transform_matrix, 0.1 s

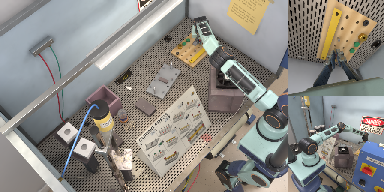R 713 -285 82, 18 -25 -95, 81 58 0, 9. Base. Camera -116 819 1746, 42 -30 -86, -70 -71 -9
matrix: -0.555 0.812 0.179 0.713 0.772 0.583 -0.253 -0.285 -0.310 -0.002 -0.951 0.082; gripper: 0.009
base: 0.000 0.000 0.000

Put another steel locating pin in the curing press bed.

matrix: -0.569 0.802 0.184 0.713 0.762 0.598 -0.250 -0.279 -0.310 -0.002 -0.951 0.088; gripper: 0.000
